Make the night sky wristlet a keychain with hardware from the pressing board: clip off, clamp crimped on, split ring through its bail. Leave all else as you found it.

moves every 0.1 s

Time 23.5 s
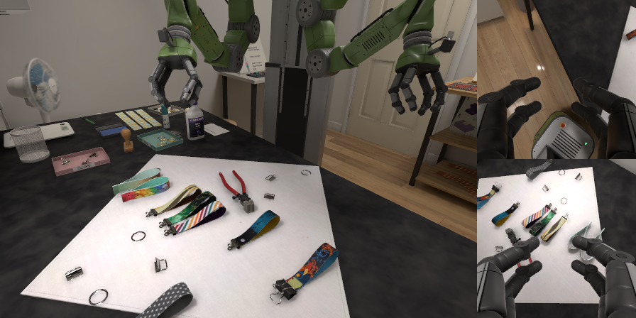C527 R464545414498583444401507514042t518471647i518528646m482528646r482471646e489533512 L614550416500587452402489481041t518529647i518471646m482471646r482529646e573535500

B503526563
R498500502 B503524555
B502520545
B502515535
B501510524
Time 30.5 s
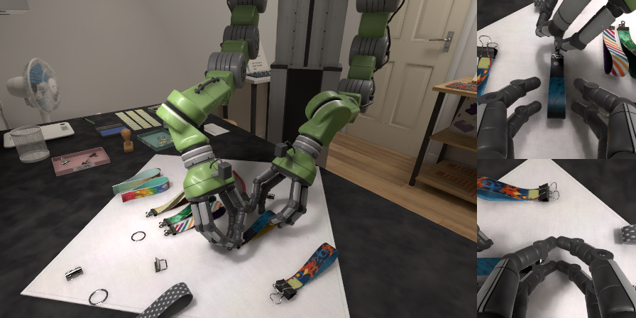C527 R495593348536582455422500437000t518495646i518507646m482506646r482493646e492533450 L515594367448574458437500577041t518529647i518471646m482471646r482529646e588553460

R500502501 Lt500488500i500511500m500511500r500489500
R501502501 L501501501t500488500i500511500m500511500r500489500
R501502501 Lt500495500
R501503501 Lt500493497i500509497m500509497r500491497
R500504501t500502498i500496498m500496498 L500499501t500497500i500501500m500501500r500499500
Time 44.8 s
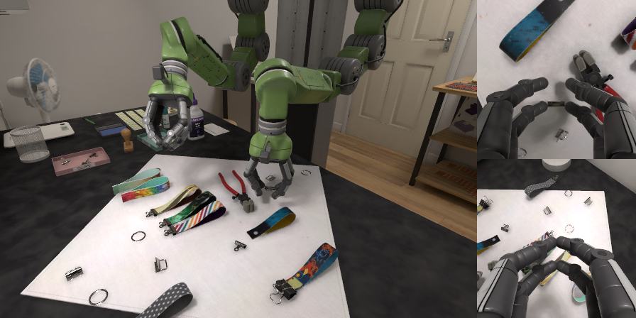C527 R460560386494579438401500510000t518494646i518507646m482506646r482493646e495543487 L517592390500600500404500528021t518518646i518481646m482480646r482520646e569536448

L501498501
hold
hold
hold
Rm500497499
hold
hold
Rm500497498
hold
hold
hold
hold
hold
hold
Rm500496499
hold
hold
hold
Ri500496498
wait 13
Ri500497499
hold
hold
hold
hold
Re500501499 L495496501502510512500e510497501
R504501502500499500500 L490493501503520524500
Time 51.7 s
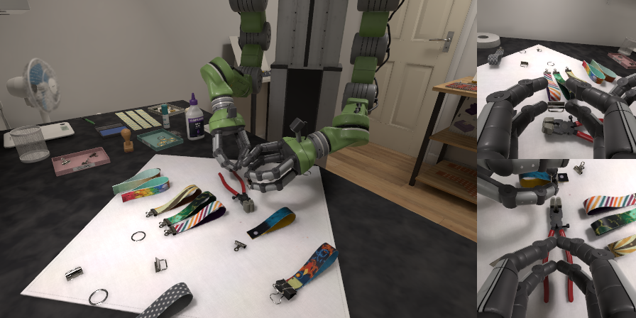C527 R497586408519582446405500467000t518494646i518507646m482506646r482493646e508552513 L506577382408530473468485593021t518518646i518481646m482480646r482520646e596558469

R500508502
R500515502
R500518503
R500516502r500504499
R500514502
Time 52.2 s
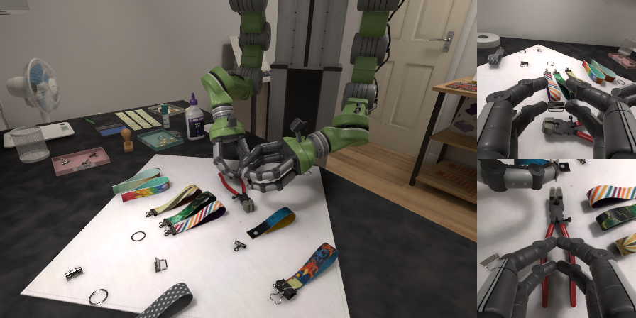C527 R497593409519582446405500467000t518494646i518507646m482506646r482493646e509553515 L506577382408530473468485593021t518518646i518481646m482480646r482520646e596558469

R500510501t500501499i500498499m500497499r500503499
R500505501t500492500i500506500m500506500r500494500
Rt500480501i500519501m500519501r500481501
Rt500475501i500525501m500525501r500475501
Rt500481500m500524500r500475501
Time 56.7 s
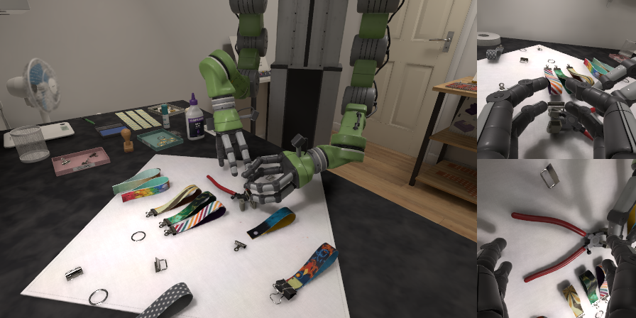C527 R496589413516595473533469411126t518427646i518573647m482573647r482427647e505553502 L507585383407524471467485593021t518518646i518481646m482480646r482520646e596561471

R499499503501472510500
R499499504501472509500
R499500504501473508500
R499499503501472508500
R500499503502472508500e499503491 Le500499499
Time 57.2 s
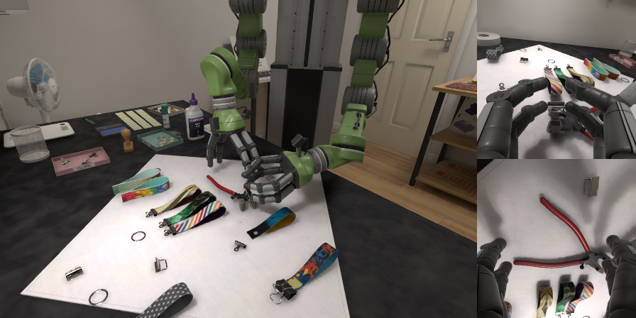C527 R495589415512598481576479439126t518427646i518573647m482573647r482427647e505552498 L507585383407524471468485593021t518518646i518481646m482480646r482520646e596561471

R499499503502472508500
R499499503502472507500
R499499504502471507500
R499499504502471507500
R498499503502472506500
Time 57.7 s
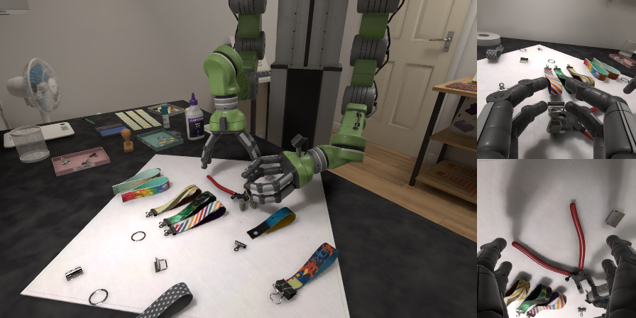C527 R494588417507599490598492484126t518427646i518573647m482573647r482427647e504553495 L507585383407524471467485593021t518518646i518481646m482480646r482520646e596561471

R498500503503472506500
R499500503503471506500
R499499503503471505500e501493496 Le500501499
R499499503503475504500
R499499503502485502500
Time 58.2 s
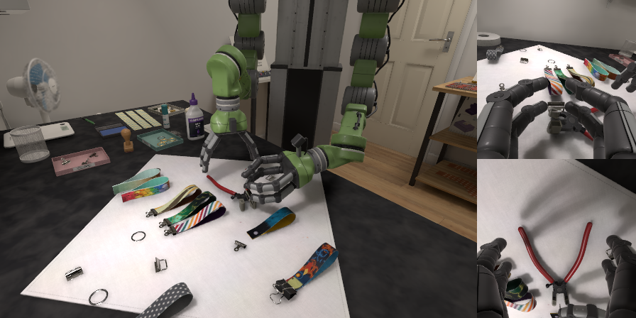C527 R494589418502600496596499528126t518427646i518573647m482573647r482427647e504551492 L507585383407524471468485593021t518518646i518481646m482480646r482520646e596561471

R500499501
hold
hold
hold
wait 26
R500506503 L499502502
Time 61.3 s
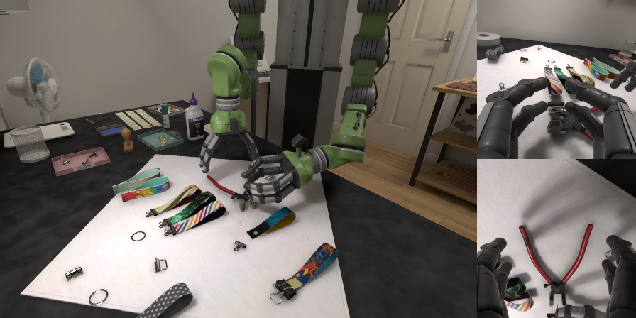C527 R493589418502600497595500533126t518427646i518573647m482573647r482427647e504551492 L507585383407524471467485593021t518518646i518481646m482480646r482520646e596561471

R499512504 L499505503
R499516505 L498507504500501500500
R499514504499501501500 L498507504
R499509503 L499506503
R500503502500500500500 L500506502
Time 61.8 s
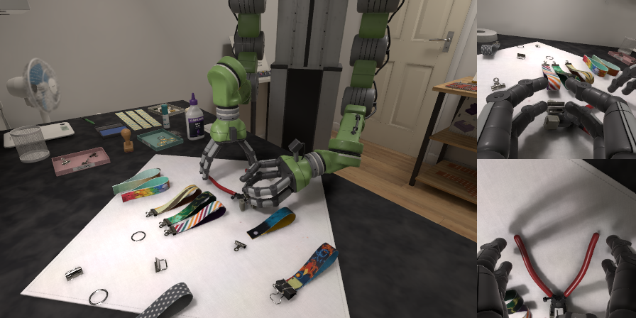C527 R493595419501600496595500532126t518427646i518573647m482573647r482427647e505554495 L506589384407524472468485594021t518518646i518481646m482480646r482520646e596562471

L501506501
R500499501 L501507501
L501507500
L500505500
L500503501
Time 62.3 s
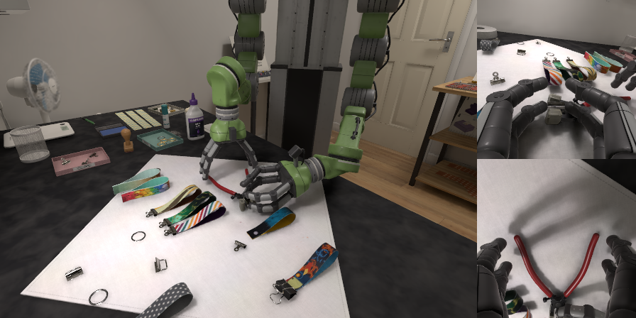C527 R493595420501600497595500532126t518427646i518573647m482573647r482427647e505554494 L506592384407524472468485594021t518518646i518481646m482480646r482520646e596562470

hold
hold
hold
hold
hold
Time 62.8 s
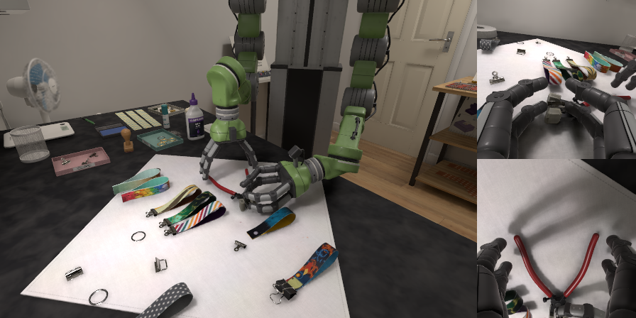C527 R493595420501600497595500532126t518427646i518573647m482573647r482427647e505554494 L506593384407524472468485594021t518518646i518481646m482480646r482520646e596562470

hold
R500503501
R500507501
R500509501
R501508501
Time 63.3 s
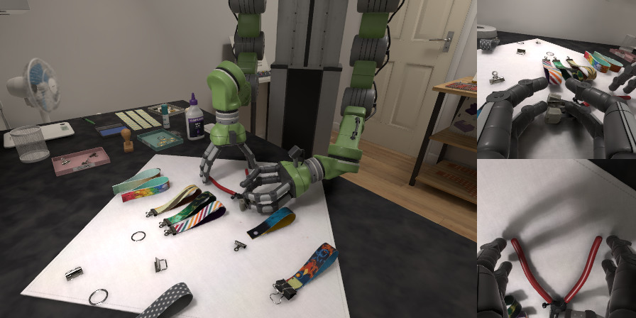C527 R493598420501600497595500532126t518427646i518573647m482573647r482427647e505555495 L506593384407524472468485594021t518518646i518481646m482480646r482520646e596562470

R501504500
hold
hold
Rt500504500i500497500m500498500r500503500
Rt500509500i500492500m500492500r500508500
Rt500513501i500489500m500489500r500512500
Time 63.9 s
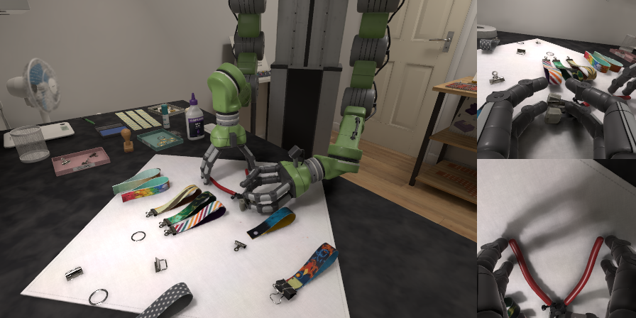C527 R493599419501600497595500532126t518429646i518571647m482571647r482429647e505556495 L506593384407524472468485594021t518518646i518481646m482480646r482520646e596562470

Rt500505501i500492500m500490500r500511500
R500500501t500494500i500504499m500490499r500511499
Ri500507500m500490500r500511500
Rm500490500r500511500
Rt500503500i500495501m500499500r500502500
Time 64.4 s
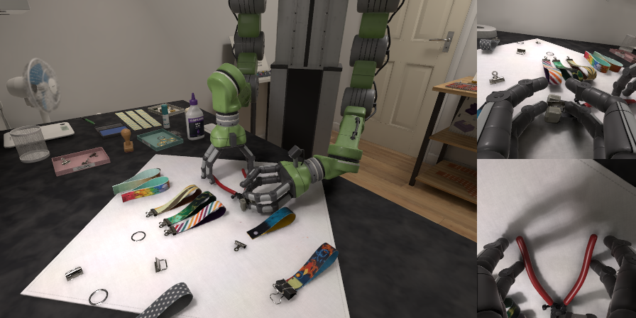C527 R493599420501600497595500532125t518430647i518570647m482555647r482447647e505556495 L506593384407524472468485594021t518518646i518481646m482480646r482520646e596562470

Rt500507501i500489502m500498501r500503501
Ri500490501
Rt500506500i500492500m500495500r500505500
hold
Rt500504500i500495500m500495500r500505500
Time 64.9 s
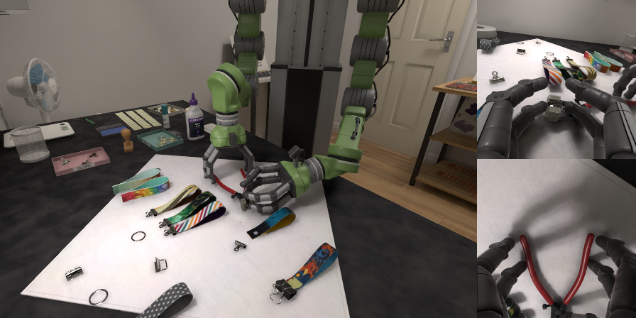C527 R493599420501600497595500532104t518439647i518559647m482552647r482450647e505556495 L506593384407524472468485594021t518518646i518481646m482480646r482520646e596562470

Rt500504500i500495500m500494500r500506500
Rt500504500i500495500r500506500
Rt500504500i500494500m500494500r500506500
Rr500506500
hold
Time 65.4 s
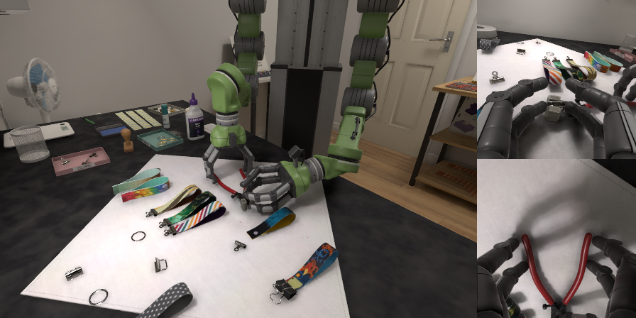C527 R493599420501600497595500532095t518444647i518555647m482550647r482452647e505556495 L506593384407524472468485594021t518518646i518481646m482480646r482520646e596562470

hold
hold
R500500500
hold
hold
hold
hold
hold
hold
hold
hold
R500500500
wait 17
Lt500502501i500498501m500499500r500501500
Lt500504501i500497501m500498500r500502500
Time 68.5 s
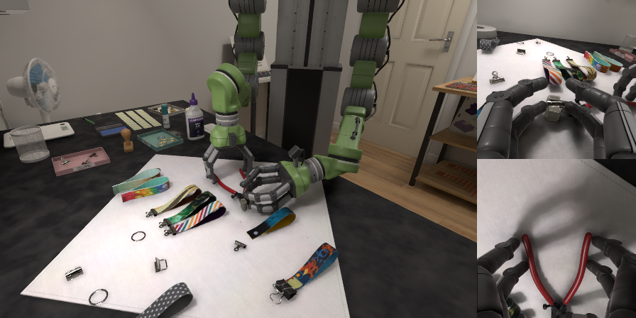C527 R493599419502600497595500532094t518445647i518554647m482550647r482453647e505556495 L506593384407524472468485594023t518519646i518480646m482480646r482520646e596562470

Lt500504501i500496501m500497501r500503501
Lr500503500
hold
Lr500502500
Lr500501500
hold
Lr500499500
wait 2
L500497501t500505500i500495500m500495500r500504500
L500491501t500507500i500494500m500494500r500506500
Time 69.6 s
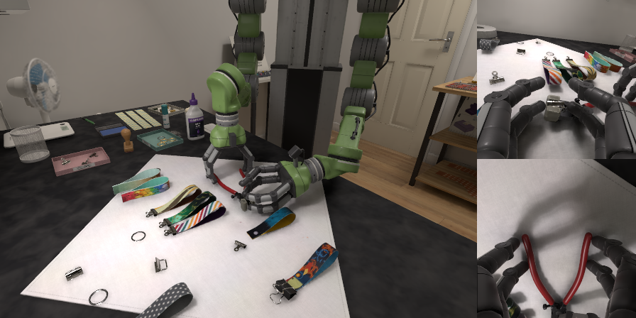C527 R493599419502600497595500532094t518445647i518554647m482550647r482453647e505556495 L506593384407524472468485594029t518523647i518477647m482477647r482523647e596562470

L500486500
L501484500
L503481500
R500501500 L508475500i500499500
L513474496501499495500
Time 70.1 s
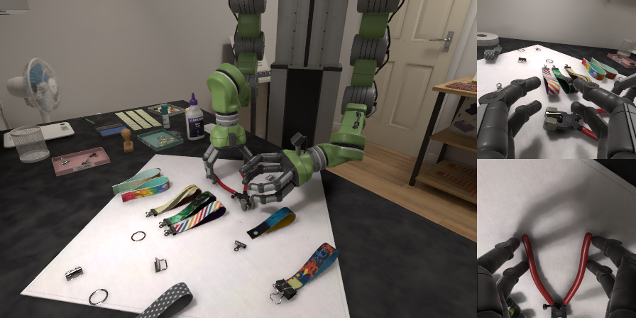C527 R493599419502600497595499532094t518445647i518554647m482550647r482453647e505556495 L507583384407524472468485594042t518529647i518471647m482471647r482529647e597561472

R500502500 L517484490502497484500
R500503501 L520495484503494476500
L522503479504493472500
L523507477505493471500
L523508475506493471500
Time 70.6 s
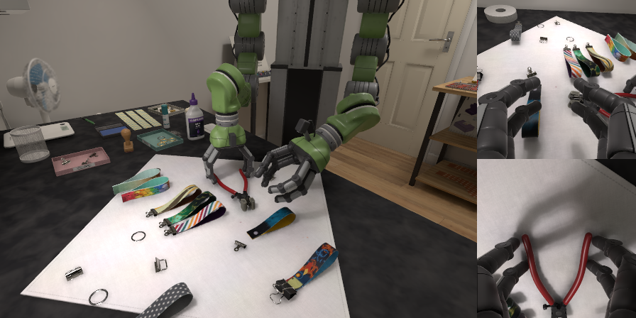C527 R493599419502600497595499532094t518445647i518554647m482550647r482453647e505556495 L517581377422554468457493590042t518529647i518471647m482471647r482529647e595556467

L519508480506494476500
L511504490503496486500
hold
hold
hold
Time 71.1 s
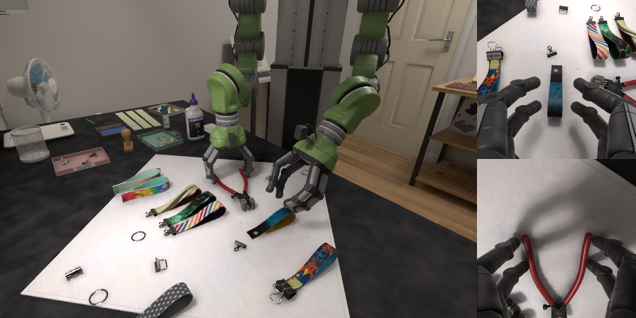C527 R493599419502600497595499532094t518445647i518555647m482550647r482453647e505556495 L524585371442574467450500587042t518529647i518471647m482471647r482529647e592552461

L499499500
hold
L500504500
L500514500500501500500
L500522499
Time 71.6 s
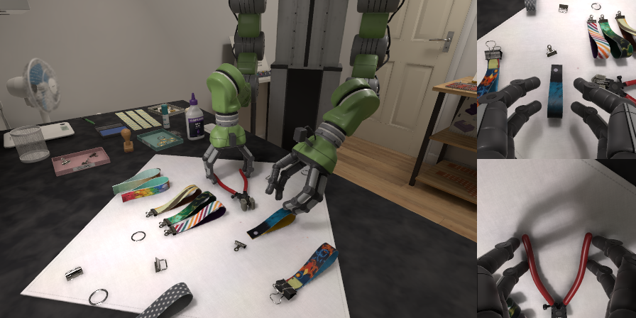C527 R493599419502600497595499532094t518445647i518555647m482550647r482453647e505556495 L524587370442574467451500587042t518529647i518471647m482471647r482529647e592552461

L500525500
L500520501
L500511501
hold
hold
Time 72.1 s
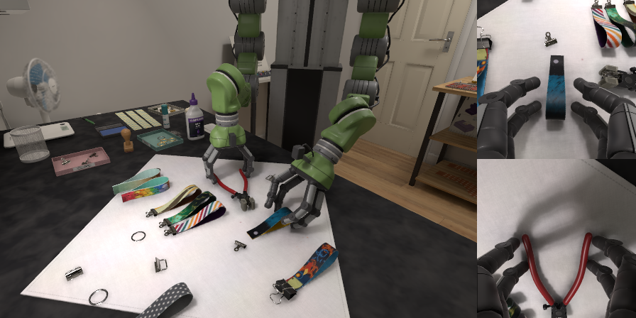C527 R493599419502600497595499532094t518445647i518555647m482550647r482453647e505556495 L523595370442574467451500587042t518529647i518471647m482471647r482529647e592554461

Lt500495500i500505500m500506500r500495500
hold
Lt500495500i500505500m500506500r500495500
Lt500495500i500506500m500506500r500495500
Lt500495500i500505500m500506500r500495500
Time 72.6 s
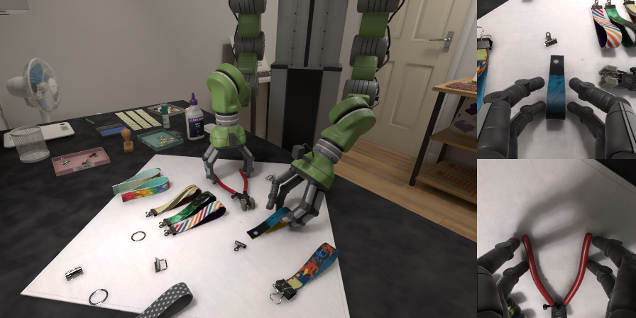C527 R493599419502600497595499532094t518445647i518555647m482550647r482453647e505556495 L523595370442574467451500587029t518522647i518478647m482479647r482523647e592554461

Lt500495500i500505500m500506500r500495500
Lt500495500i500506500m500506500r500495500
Lt500495500i500505500m500506500r500495500
Lt500495500i500506500m500506500r500495500
Lt500495500i500506500m500506500r500495500
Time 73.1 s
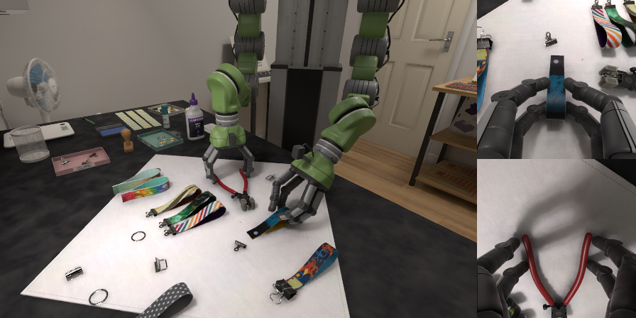C527 R493599419502600497595499532094t518445647i518555647m482550647r482453647e505556495 L523595370442574467451500587013t518515647i518485647m482487647r482515647e592554461

Lt500495500i500506500r500495500
Lt500496500r500495500
Lt500495498i500507497m500507497r500493498
Lt500499500i500501500m500500499r500498500
Lm500499500
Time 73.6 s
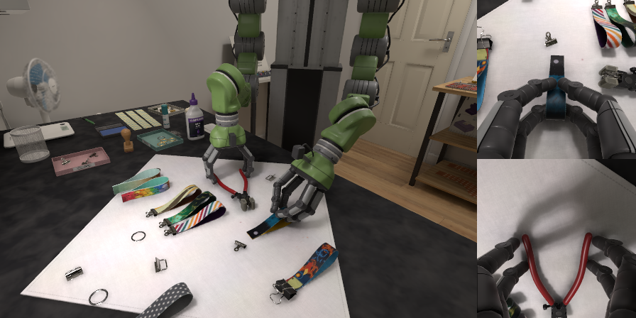C527 R493599419502600497595499532094t518445647i518555647m482550647r482453647e505556495 L523595370442574467451500587001t518509646i518492646m482493646r482509646e592554461

Lt500501501i500498501r500501501
hold
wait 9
L496485498
L492470496
L489463494
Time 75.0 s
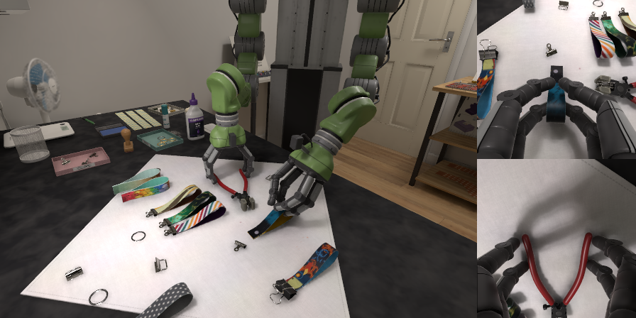C527 R493599419502600497595499532094t518445647i518555647m482550647r482453647e505556495 L521587369442574467451500587003t518510647i518491646m482491647r482510647e591552459

L488465494
L487467493
L486470492
L485472492
L484472492
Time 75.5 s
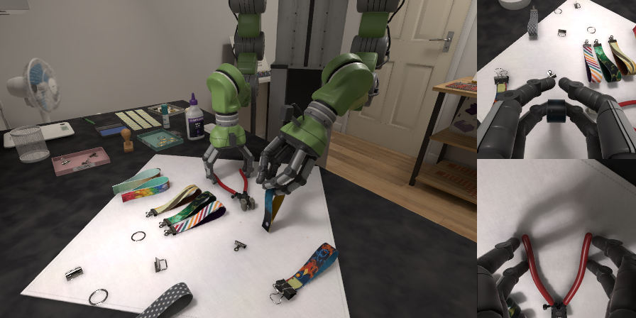C527 R493599419502600497595499532094t518445647i518555647m482550647r482453647e505556495 L515573365442574467451500587003t518510647i518491646m482491647r482510647e586546452

L484475495
L485478499500501500500
L487482506500503500500
L489487514500505500500
L490492521500506500500
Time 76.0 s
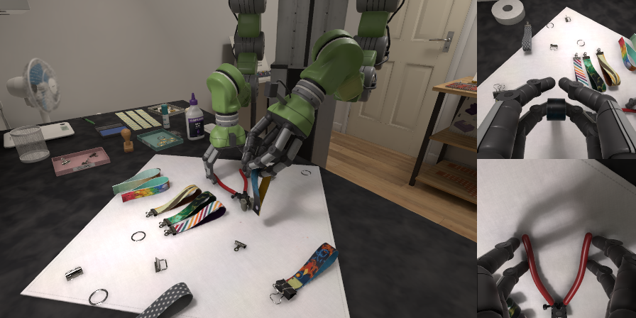C527 R493599419502600497595499532094t518445647i518555647m482550647r482453647e505556495 L508563366441574469454500589003t518510647i518491647m482491647r482510647e582541449

L490494525500507500500
L490494526500507500500
L490495526500507500500
L491495525501506500500
L491495524501506501500
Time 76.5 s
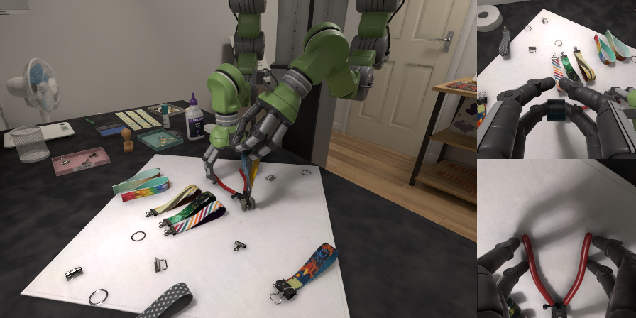C527 R493599419502600497595499532094t518445647i518555647m482550647r482453647e505556495 L502560381437574477465500594003t518510647i518491646m482491647r482510647e582542454

L494501516
L497506506500502500500
L500511501
L501511500
L501509501
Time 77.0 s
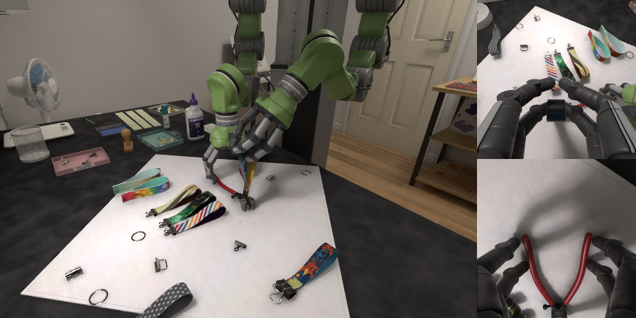C527 R493599419502600497595499532094t518445647i518555647m482550647r482453647e505556495 L501564383437574479468500595003t518510647i518491646m482491647r482510647e582544456

L500505501e500505501
L500503501e500504500
Re500502501 L500503500e500504499
L500502500
hold
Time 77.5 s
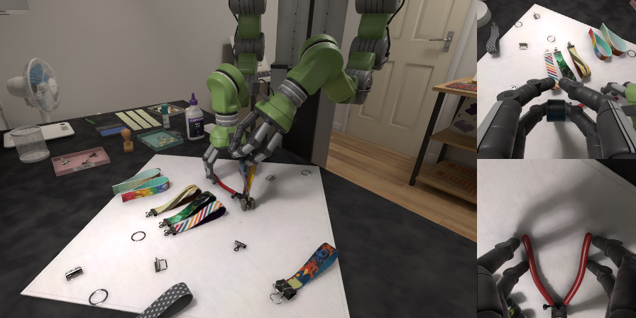C527 R493599419502600497595499532094t518445647i518555647m482550647r482453647e505556495 L501566383437574479468500595003t518510647i518491646m482491647r482510647e582545456

hold
hold
hold
hold
L501500501
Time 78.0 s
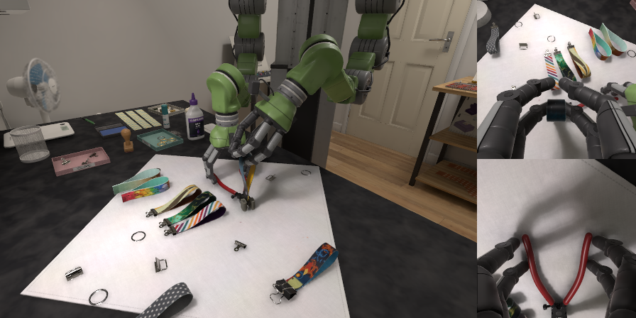C527 R493599419502600497595499532094t518445647i518555647m482550647r482453647e505556495 L501566383437574479468500595003t518510647i518491646m482491647r482510647e582545456

L502501501
L503501501
L503501501
hold
L501501501
